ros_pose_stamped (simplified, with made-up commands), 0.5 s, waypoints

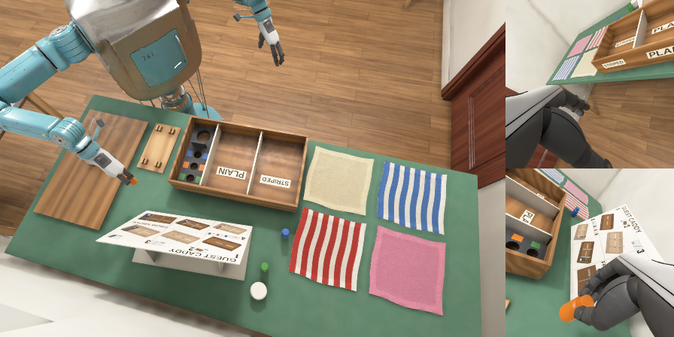R 465 -354 185, 0 -1 -100, 98 19 0, 15, tips 16 31 124, 22 60 125, 4 62 125. L 364 363 180, 0 0 -100, -100 0 0, 96, tips 15 12 123, 21 -106 124, 4 -106 125. Base. Camera 1021 -186 1063, -32 20 -93, 61 79 -4
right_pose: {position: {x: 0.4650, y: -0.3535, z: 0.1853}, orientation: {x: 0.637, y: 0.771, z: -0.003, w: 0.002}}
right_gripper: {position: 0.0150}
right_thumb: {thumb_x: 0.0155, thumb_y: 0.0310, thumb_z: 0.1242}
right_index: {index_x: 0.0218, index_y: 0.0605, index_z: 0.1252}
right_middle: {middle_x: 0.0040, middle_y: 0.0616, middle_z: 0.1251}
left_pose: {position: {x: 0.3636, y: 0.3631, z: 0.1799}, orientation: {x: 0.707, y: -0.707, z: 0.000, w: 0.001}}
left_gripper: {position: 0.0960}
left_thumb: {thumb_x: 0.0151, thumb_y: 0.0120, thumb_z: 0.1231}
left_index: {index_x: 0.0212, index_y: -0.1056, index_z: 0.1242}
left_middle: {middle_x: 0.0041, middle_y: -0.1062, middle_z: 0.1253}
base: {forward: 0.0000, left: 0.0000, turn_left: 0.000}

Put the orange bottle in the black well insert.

right_pose: {position: {x: 0.4860, y: -0.2583, z: 0.1859}, orientation: {x: 0.591, y: 0.807, z: 0.002, w: 0.001}}
right_gripper: {position: 0.0001}
right_thumb: {thumb_x: 0.0175, thumb_y: 0.0510, thumb_z: 0.1172}
right_index: {index_x: 0.0205, index_y: 0.0473, index_z: 0.1201}
right_middle: {middle_x: 0.0044, middle_y: 0.0545, middle_z: 0.1221}
left_pose: {position: {x: 0.3636, y: 0.3632, z: 0.1797}, orientation: {x: 0.707, y: -0.707, z: 0.000, w: 0.001}}
